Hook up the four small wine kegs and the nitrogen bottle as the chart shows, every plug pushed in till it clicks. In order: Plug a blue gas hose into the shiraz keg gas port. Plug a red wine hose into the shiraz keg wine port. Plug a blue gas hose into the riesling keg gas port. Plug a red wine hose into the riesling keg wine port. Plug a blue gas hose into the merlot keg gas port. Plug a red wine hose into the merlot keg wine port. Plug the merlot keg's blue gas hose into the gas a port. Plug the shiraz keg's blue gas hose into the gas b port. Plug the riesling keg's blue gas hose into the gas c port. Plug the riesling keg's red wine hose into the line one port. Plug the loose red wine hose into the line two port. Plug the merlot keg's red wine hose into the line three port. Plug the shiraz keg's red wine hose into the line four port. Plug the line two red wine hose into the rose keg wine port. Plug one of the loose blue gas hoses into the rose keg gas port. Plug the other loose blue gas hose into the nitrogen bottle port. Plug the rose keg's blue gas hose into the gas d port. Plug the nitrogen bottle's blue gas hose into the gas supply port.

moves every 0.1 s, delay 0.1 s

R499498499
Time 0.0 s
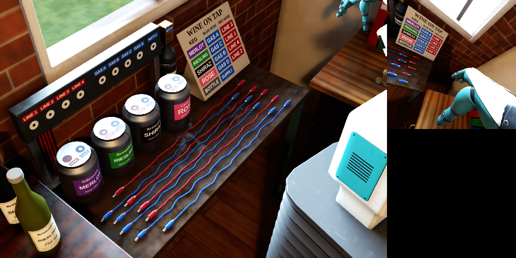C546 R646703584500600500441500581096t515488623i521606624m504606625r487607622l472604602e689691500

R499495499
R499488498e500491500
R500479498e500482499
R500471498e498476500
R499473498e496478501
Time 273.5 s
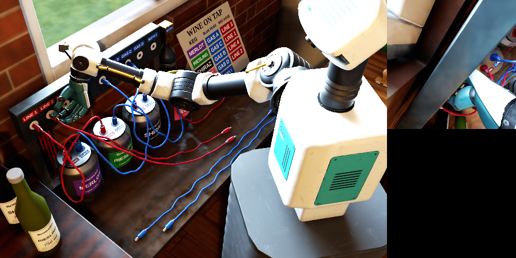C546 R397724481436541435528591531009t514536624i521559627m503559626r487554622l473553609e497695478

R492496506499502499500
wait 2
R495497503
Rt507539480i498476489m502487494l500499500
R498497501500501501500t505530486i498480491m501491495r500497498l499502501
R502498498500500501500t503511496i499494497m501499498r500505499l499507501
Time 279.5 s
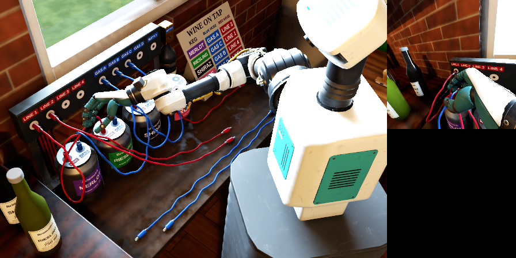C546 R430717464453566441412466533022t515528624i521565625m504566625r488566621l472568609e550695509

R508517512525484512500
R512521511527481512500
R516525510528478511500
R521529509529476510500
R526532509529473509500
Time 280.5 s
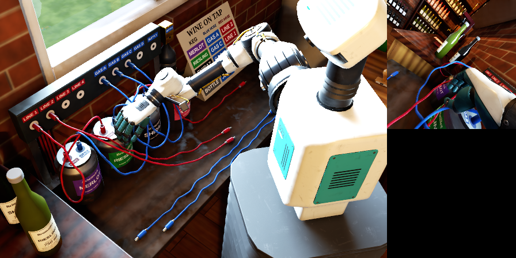C546 R460751479468592479453465419022t515528624i521565625m504566625r488566621l472568609e553680517

R559534526519465495500
R562530529516465492500
R562524532513467490500
R561517534511469489500
R559511535509471488500
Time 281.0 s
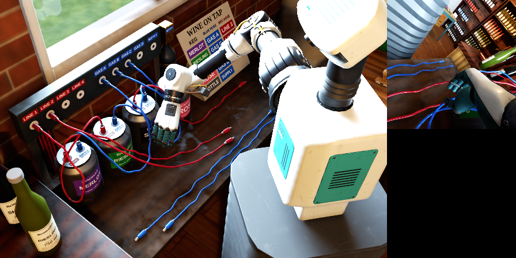C546 R488764494487599489499489401022t515528624i521565625m504566625r488566621l472568610e551672519

R556506534507474487500
R550500532505478486500
R545496529504481487500
R539493525503484488500
R533492521502487489500
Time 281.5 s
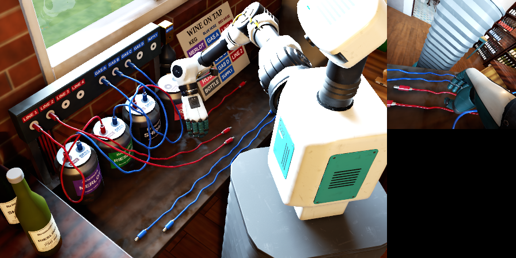C546 R513766511511599497535493407022t515528624i521565625m504566625r488566621l472568610e548666521

R526491517501490491500
R518492512501493493500
R512493507501495495500
hold
R503496499
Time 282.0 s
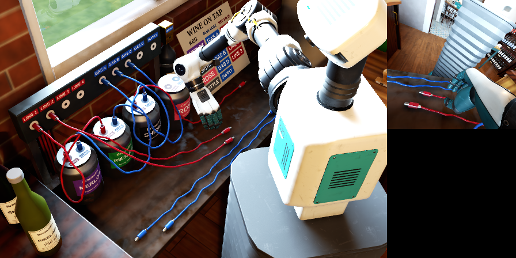C546 R522764517522598500545490411022t515528624i521565625m504566625r488566621l472568610e547665521

R501497498
hold
hold
hold
R502498500500499501500
R507507510501495504500
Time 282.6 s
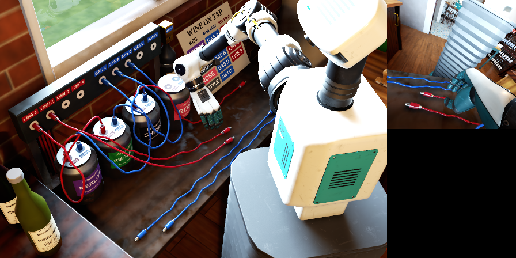C546 R522764517522598500545490411022t515528624i521565625m504566625r488566621l472568610e547665521

R514516520502490508500
R519523525502487510500
R520522524502486509500
R514515515501491506500
hold
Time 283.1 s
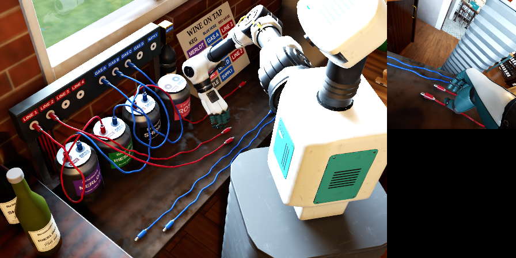C546 R529774528508600505561499421022t515528624i521565625m504566625r488566621l472568610e554671520

hold
hold
hold
hold
R501496499
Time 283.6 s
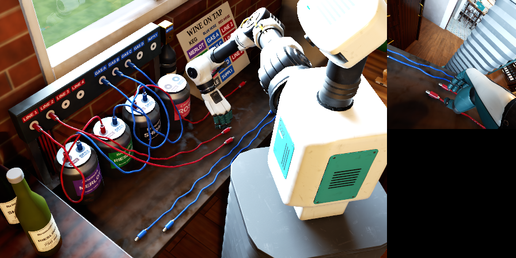C546 R529775528507600505562500421022t515528624i521565625m504566625r488566621l472568610e554671520

hold
R500496498
hold
hold
hold
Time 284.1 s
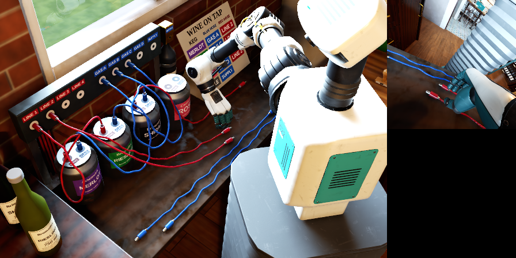C546 R529775528507600505562500421022t515528624i521565625m504566625r488566621l472568610e554670520

R505512503501499500500
R510526507
R511532506
R509526504
R505521501
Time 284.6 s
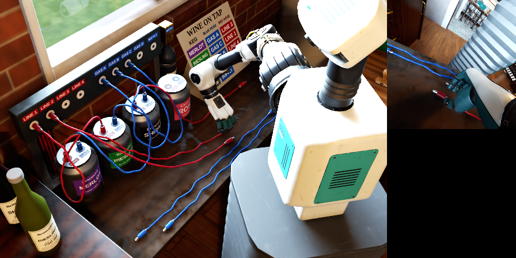C546 R534787532507600505563500422022t515528624i521565625m504566625r488566621l472568610e557686514

R501517499501499500500
R499513498
R500509498
hold
hold
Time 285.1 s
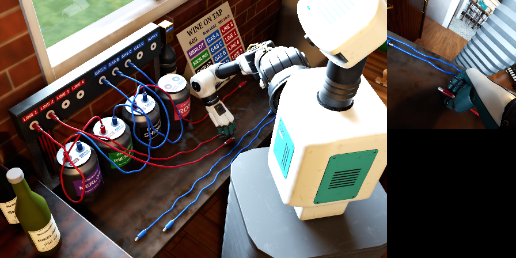C546 R534792531507600506563500423022t515528624i521565625m504565624r488566621l472568610e556693510

hold
R499501499t500505500i500496500m500497501r500496500l500494500
R499502499
Rt500505500i500496500r500496500l500494500
Rt500506500i500495500m500496501r500496500l500494500
Rr500496500l500494500
